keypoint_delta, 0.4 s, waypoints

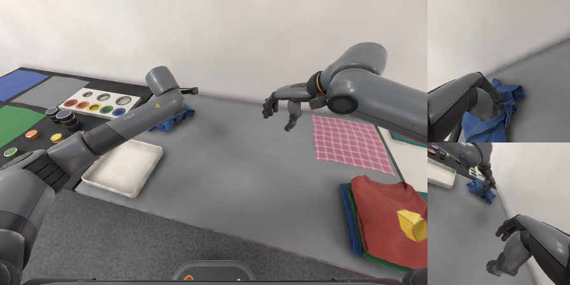R 193 350 383, 0 100 -1, -58 0 81, 57, tips 16 10 123, 27 84 125, 6 84 125, -16 84 121. L -144 448 552, 0 100 5, 16 5 -99, 0, tips 15 -39 123, 24 -52 125, 6 -53 125, -13 -48 121. Base. Head 0 50. Camera 1293, 0 77 64, 100 0 0

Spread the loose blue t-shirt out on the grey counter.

R500500500502500497496500504t500500500i500500500m500500500r500500500 L495445493504500512507498512t507465482i498523489m500511495r499500500 B500500500
